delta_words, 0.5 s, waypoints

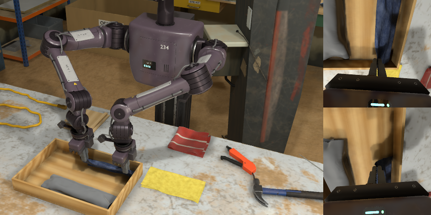R -276 1036 1274, 5 99 12, 37 -13 92, 4. L -104 1036 1206, 5 99 12, 37 -13 92, 3. Base. Camera 1114, 2 53 85, 100 -3 0

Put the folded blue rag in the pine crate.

R left 19 down 40 near 47 tipaway 7 tipright 3 open 1 L left 19 down 41 near 48 tipaway 7 tipright 3 open 3 B500500500
